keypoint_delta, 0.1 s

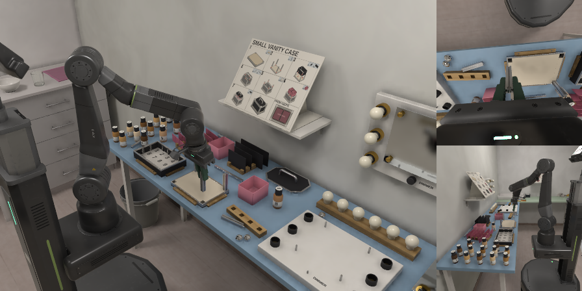R -52 771 1121, 13 98 12, -67 0 74, 14. Base. Camera 908, 0 50 87, 100 0 0

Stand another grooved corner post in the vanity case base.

R496530501490500511509500491
